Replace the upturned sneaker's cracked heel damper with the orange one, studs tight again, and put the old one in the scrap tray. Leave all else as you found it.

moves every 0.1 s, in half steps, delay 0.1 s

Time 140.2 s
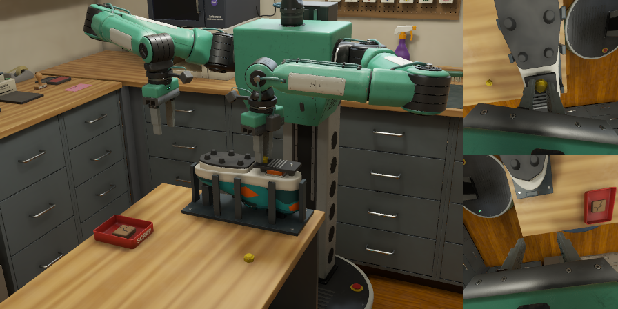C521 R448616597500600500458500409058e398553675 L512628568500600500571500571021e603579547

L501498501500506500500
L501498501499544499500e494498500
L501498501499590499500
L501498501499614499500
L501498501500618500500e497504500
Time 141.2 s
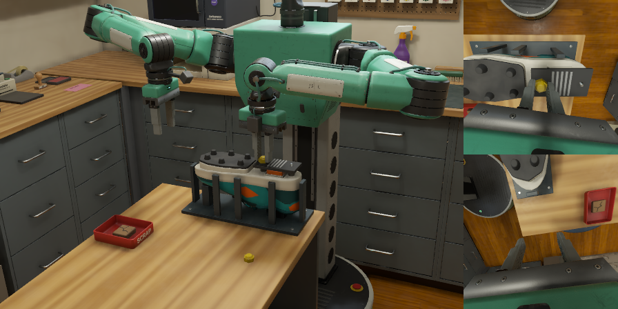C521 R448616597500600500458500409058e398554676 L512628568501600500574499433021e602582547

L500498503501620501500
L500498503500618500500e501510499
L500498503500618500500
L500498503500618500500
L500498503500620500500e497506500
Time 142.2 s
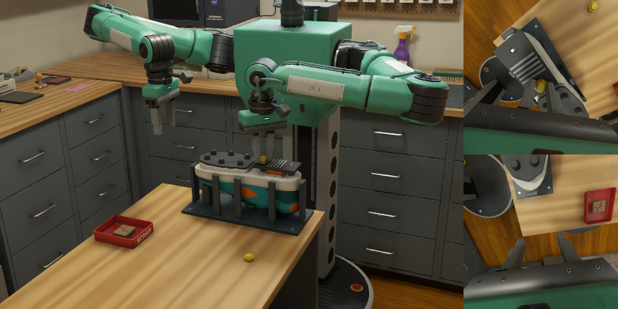C521 R449616597500600500458500409058e398554676 L512628568500600500402500478021e602585547

L500496503499584499500
L500498503500566500500
L500498503500550500500
L503496503500534500500
L503496503500522500500
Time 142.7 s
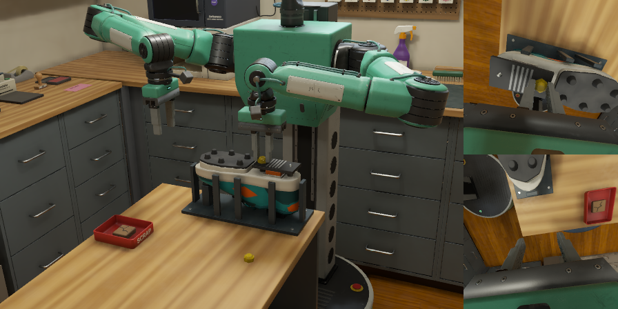C521 R448616597500600500458500409058e398553676 L512628568500600500409500541021e601586547

L503496503500512500500
hold
hold
L503496503500502500513
hold
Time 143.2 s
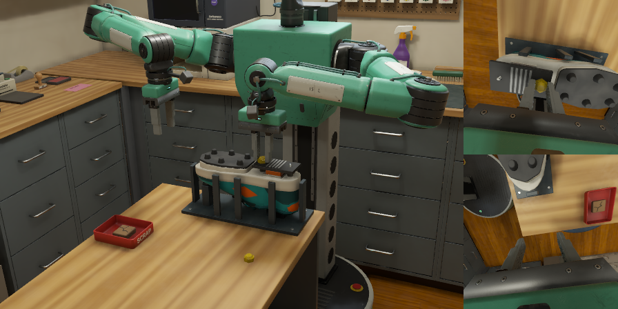C521 R448616597500600500458500409058e398553676 L512628568499600500411500546021e602586547

hold
hold
L500492500
L500478500
L498464487500482500500e497476500
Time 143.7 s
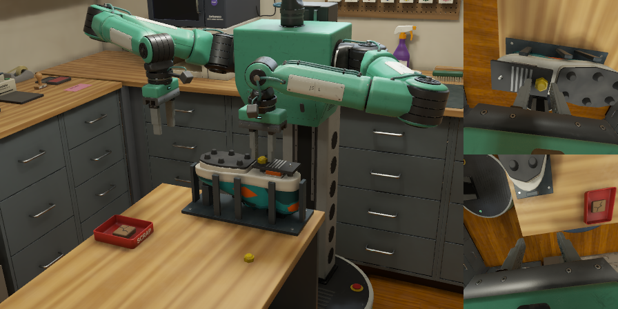C521 R448616597500600500458500409058e398554676 L512627568500600500412500547034e602586547

L492460458500448500500
L484466427500420500500
L479484409500412500500
L478502401500410500500
L478518401499412501500e482500500
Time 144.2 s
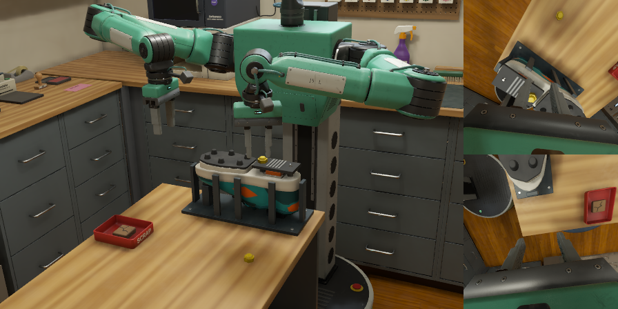C521 R448616597500600500458500409058e398553675 L508620551500600500400500491034e600581547

L480530405499412501500
L480542408499410501500
L481556416499412501500
L484570424499412501500
L486582437499410501500e470538500
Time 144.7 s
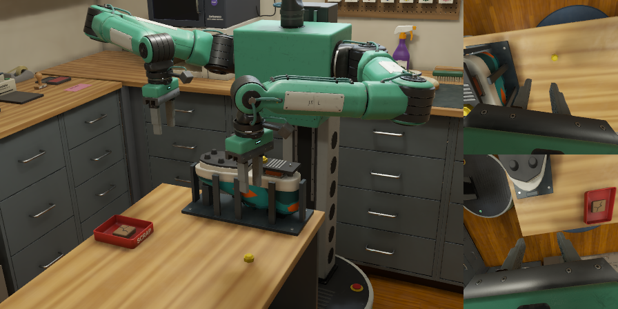C521 R448616597500600500458500409058e398554676 L502631527500600500438500422034e594585546

L490592451499410501500e475540502
L494592468499410501500e479544503
L498586485500412500500e486542504
L498566493500424500500
L500544500499450501500
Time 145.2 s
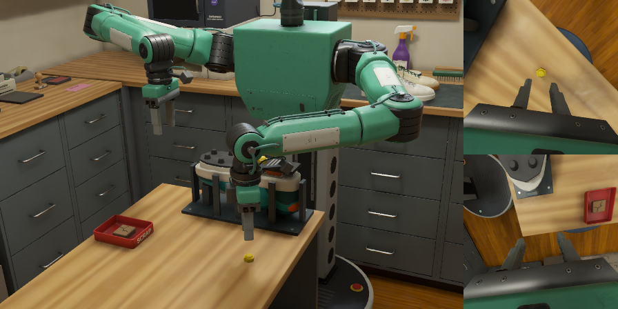C521 R448616597500600500458500409058e398553676 L500654517500600500515500401034e589595547

L500522503499474501500
L503508503
hold
hold
hold
L501508501500500500503
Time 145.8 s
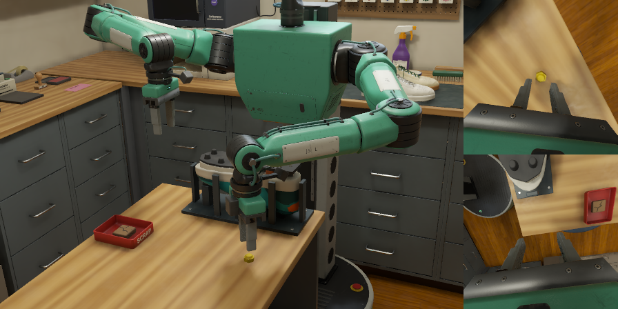C521 R448616597500600500458500409058e398553676 L500659517500600500531500405034e589598547

L501520501
L501532501
L500536500
L501532501
L501520501
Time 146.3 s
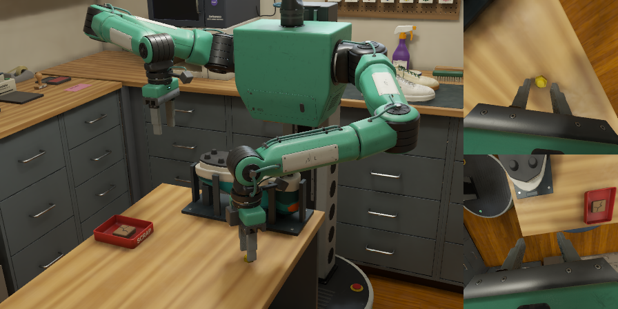C521 R448616597500600500458500409058e398553676 L500666517500600500532500405037e588601548

L501506501
hold
hold
L501498501500498500463
hold
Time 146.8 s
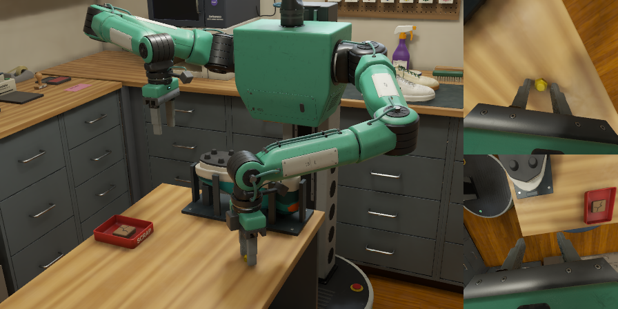C521 R448616597500600500458500409058e398553676 L500668517500600500532500405035e588603548

L501498501500500500500
hold
L500490503
L500474503
L503446503500484500500
L506416505500456500500e504462496
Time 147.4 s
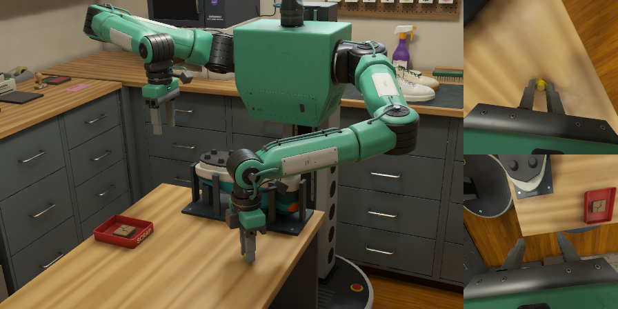C521 R448616597500600500458500409058e398553676 L500666517500600500532500405021e588602548

L508398512500436500500e507454495
L511392521500426500500e511456496
L520398529500424500500e521458497
L528400541501424501500
L536410553501424501500
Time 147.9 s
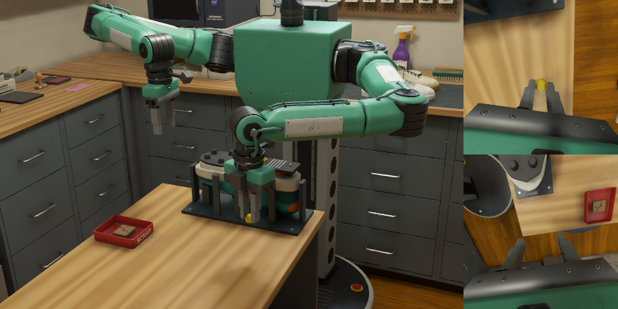C521 R448616597500600500458500409058e398554676 L503641520500600499577500436021e592591546

L544424565501424501500
L553438576500422500500
L558452583501422499500e554478505
L558466589503422500500
L561478591501422501500
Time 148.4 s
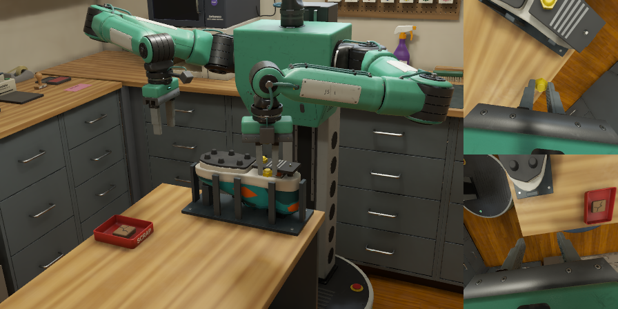C521 R449616597500600500458500409058e398554676 L514622538500600499600500501021e606584547

L556490587501422501500
L552496578501422501500
L541500560503430500500
L525502538503442500500e520496504
L511504521501462501500e510492504
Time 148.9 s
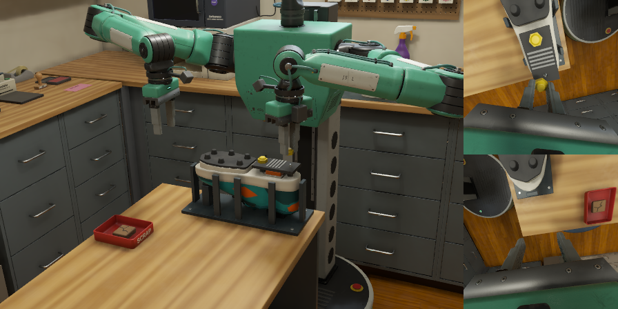C521 R449616597500600500458500409058e398554676 L528619558500600499576501565021e619582549

L503502508500482500500e500500500
L502500504e499506499
Le496500499
hold
hold
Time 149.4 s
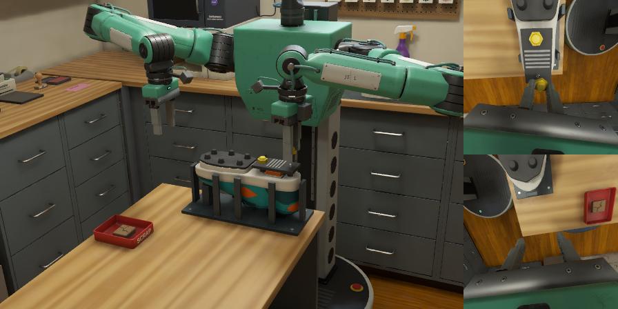C521 R449616597500600500458500409058e398553675 L530620560500600500564500577021e620582550

L497512497
L495526493
L495530493
L497524497
L500518503
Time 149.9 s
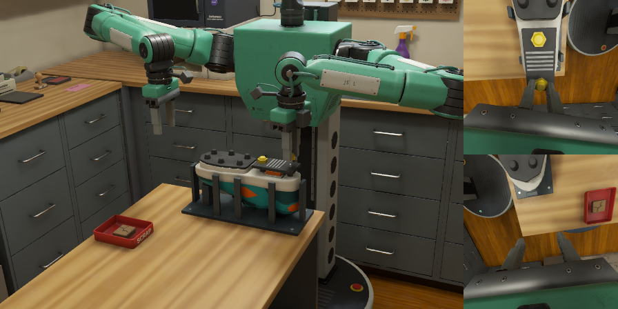C521 R448616597500600500458500409058e398553675 L529624559500600500564500577021e620584550

L500510503
L501506501
L501506501
hold
hold
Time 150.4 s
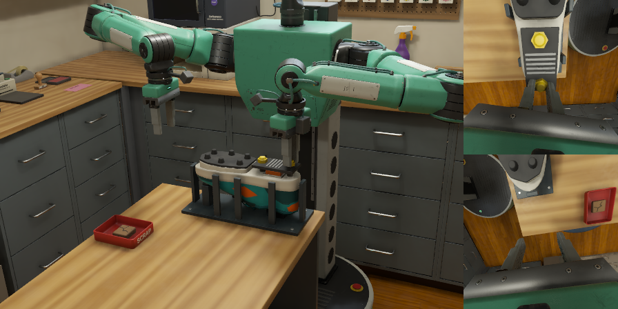C521 R449616597500600500458500409058e398553675 L528628559500600500564500577021e620585550

L501502501500522500500
L501502501500558500500
L501500501500586500500
L501500501500596500500
L501502501500596500500
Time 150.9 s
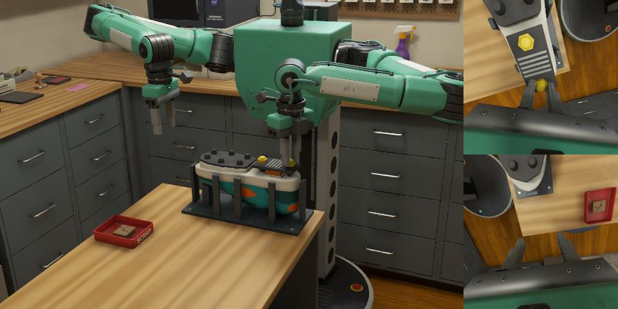C521 R448616597500600500458500409058e398553675 L528628559500600500587500550021e620586549

L501500501500596500500
L503500503500596500500
L503500503500596500500
L503502503500596500500
L503502503499596499500
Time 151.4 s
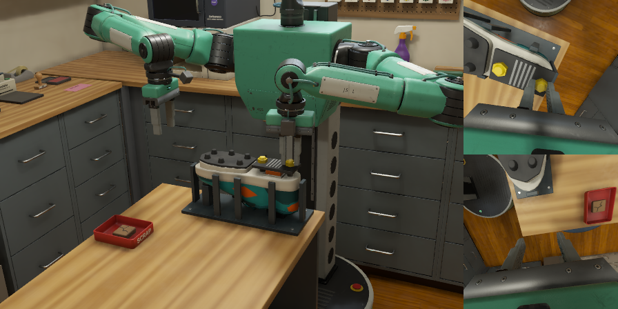C521 R448616597500600500458500409058e398553675 L528628559500600500594500465021e620588549

L503500503499596499500
L504500501501596499500
L504502501501596499500
L503502500499596499500
L503500500499596499500
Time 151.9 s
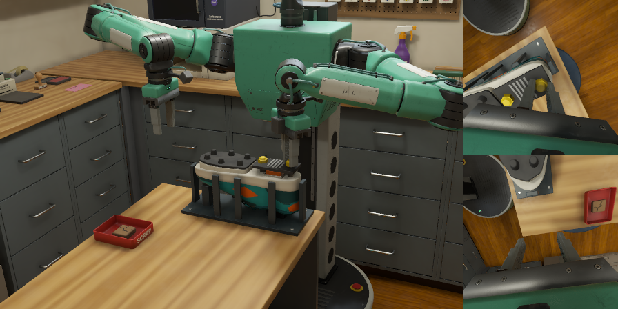C521 R448616597500600500458500409058e398553675 L528628559500600500533500406021e619590549

L503502500499596499500
L503502500499596499500
L503502500499596499500
L503500500499596499500
L503500500499596499500
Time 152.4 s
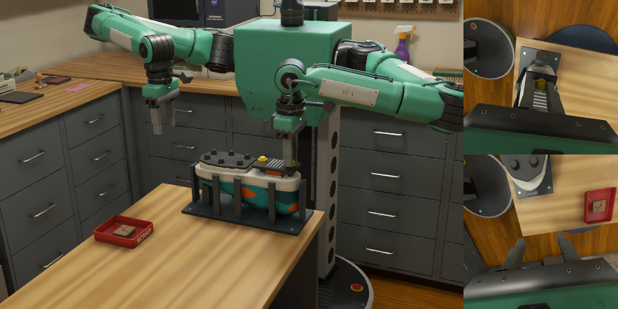C521 R448616597500600500458500409058e398553675 L528628559500600500449500414021e619592549

L503502500497596500500
L503502500497594500500
L501500499499594499500
L501500499499596499500
L501500499497596500500
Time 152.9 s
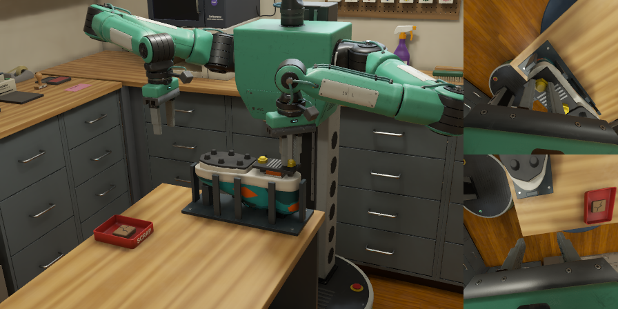C521 R449616597500600500458500409058e398553675 L528628559500600501401500484021e618593549

L501500499497596500500
L501502499497594500500
L501502499497596500500
L501500499497596500500
L500500500499594499500
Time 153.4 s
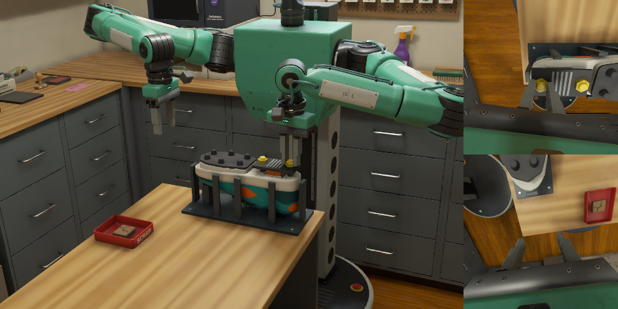C521 R449616597500600500458500409058e398553675 L529628559500600500425500566021e618594549

L500500500499570499500
L500500500499534501500
hold
hold
L500500500499500501511
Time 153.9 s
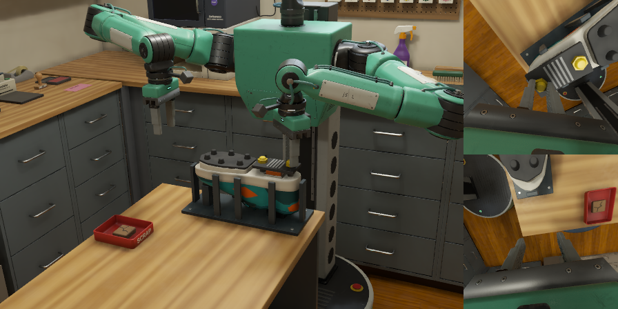C521 R449616597500600500458500409058e398553675 L529628559500600501466500594021e618595549

hold
hold
hold
L500498503499488499500e501484499
L500498503500446500500e501470499
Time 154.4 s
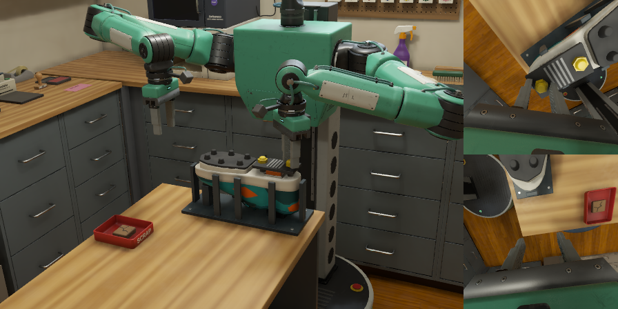C521 R448616597500600500458500409058e398553675 L529628559500600500466500594032e619595549

L501498501500404500500
L501498501501384501500e497490500
L500496500501382501500
L501500501499382501500
L500500503500380500500
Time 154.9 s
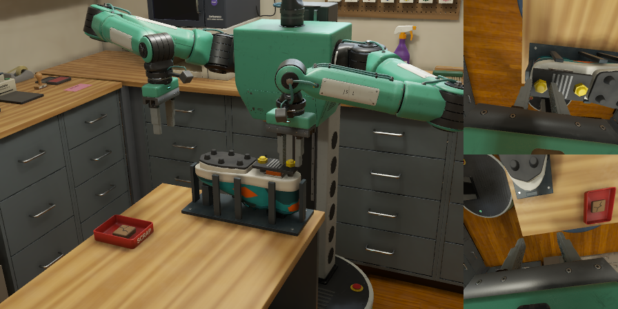C521 R448615597500600500458500409058e398553675 L528628559500600500409500541032e619590549

L500498503500382500500e496492499
L500498503501382501500
L501498501500380503500
L501498501500380500500
L500498503500380500500
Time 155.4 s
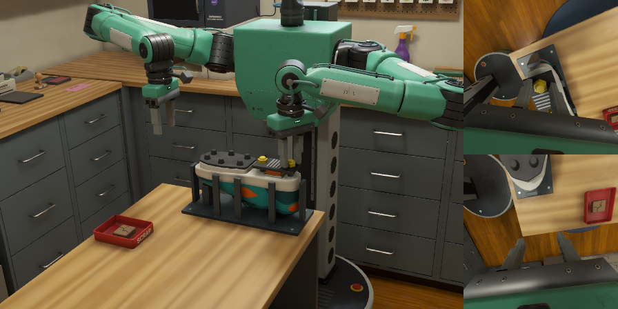C521 R448616597500600500458500409058e398553675 L528628559500600500421500438032e620590549

L500498503500382500500e496494499
L500498503501382501500
L501498501500380503500
L501498501499380501500
L501498501500380500500e496494499
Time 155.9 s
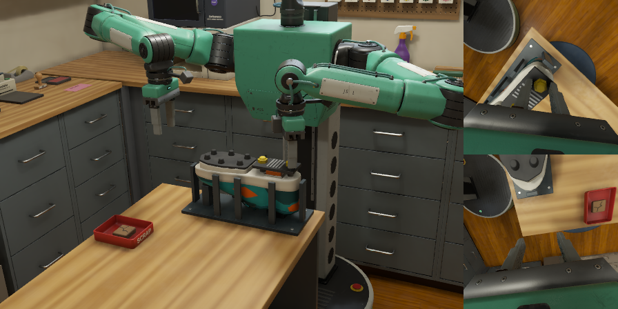C521 R448616597500600500458500409058e398553675 L528628559500600500519500402032e620589549

L500498503501380501500
L500498503501380501500
L500498503501380501500
L501500501500382500500e499492499
L501500501500382500500
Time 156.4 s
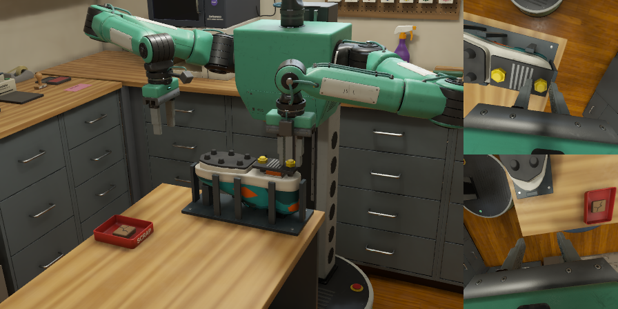C521 R449616597500600500458500409058e398554676 L528628559500600500596500472032e620589549

L500498503499380501500
L500498503500380503500
L500498503500392503500
L501498501500434500500
L501498501500476500500
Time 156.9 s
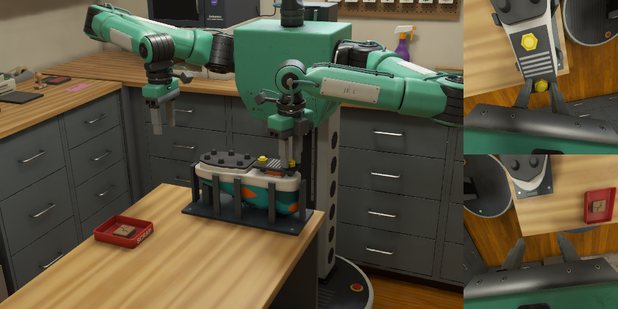C521 R449616597500600500458500409058e398554676 L528628559500600500572500570032e620588550

hold
hold
L500498503500500500468
hold
hold
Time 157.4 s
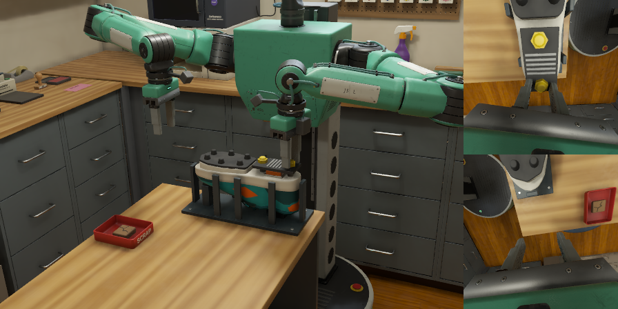C521 R449616597500600500458500409058e398554676 L529628559500600500564500577030e620588549

hold
L500498500500512500500
L499498501500554500500e496496499
L499498501499596499500
L499498501499616499500
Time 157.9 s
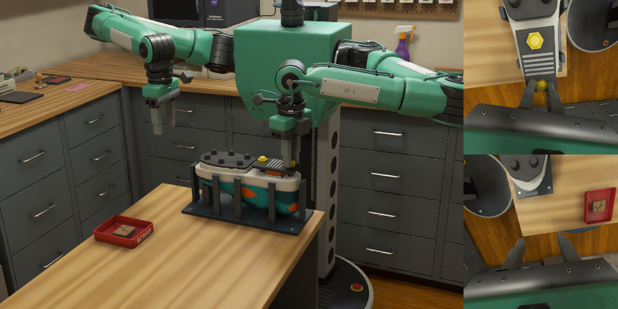C521 R449616597500600500458500409058e398554675 L529628559500600500575500566021e620587549

L500498503499620499500
L500498503499620499500e499500499
L501498501499620499500
L501498501499620499500
L501498501499620499500
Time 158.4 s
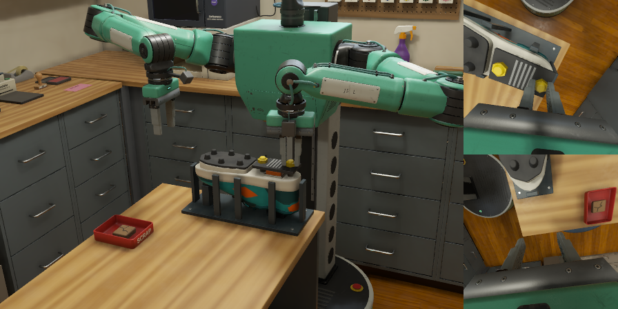C521 R449616597500600500458500409058e398554675 L528628559500600500594500466021e620588549

L501498501499620499500e496504499
L501498501499618499500
L501498501499618499500
L501498501497620497500e499500499
L501498501496620499500
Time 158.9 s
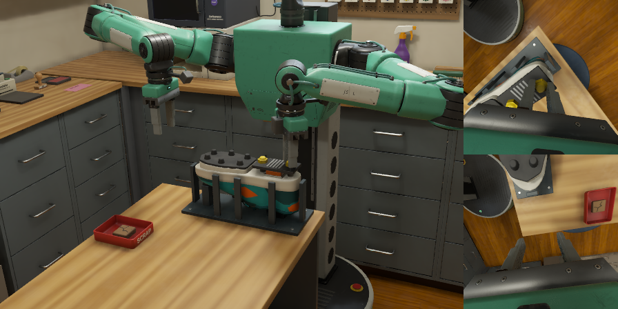C521 R448616597500600500458500409058e398554676 L528628559500600501513501401021e620590549

L501498501497620500500
L501498501499620499500
L501498501499620499500
L501498501497620500500e499498499
L500498500497620500500
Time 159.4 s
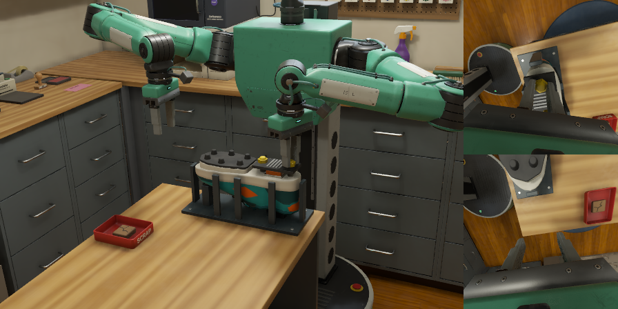C521 R448616597500600500458500409058e397553675 L528628559500600501418500443021e619591549

L500498500499620499500
L500498500499618499500
L500498500497620500500e503500500
L500498500499620501500
L500498500499618501500
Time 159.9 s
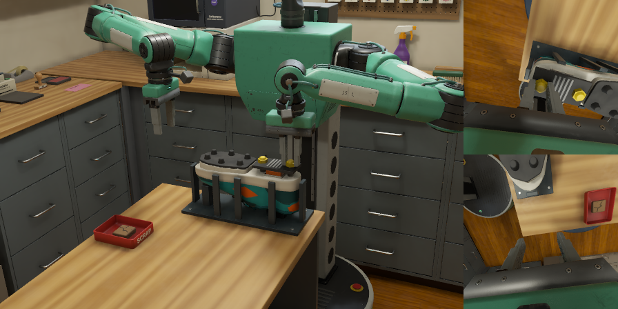C521 R449616597500600500458500409058e398554675 L529628559501600500412500547021e619591549

L500498500499608501500
L500498500499566501500
L499498501499524501500
hold
hold
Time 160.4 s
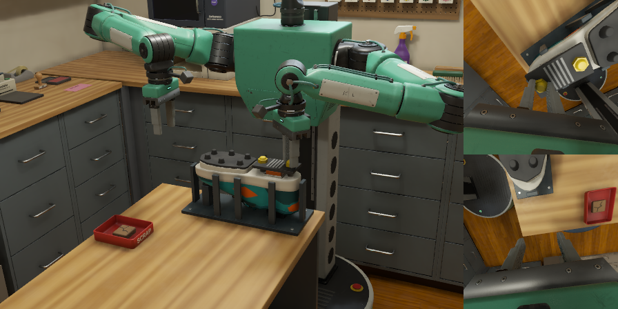C521 R449616597500600500458500409058e398553675 L529628559500600500465500594021e619592549

L499498501500500500511
hold
hold
hold
L503498503499488501500
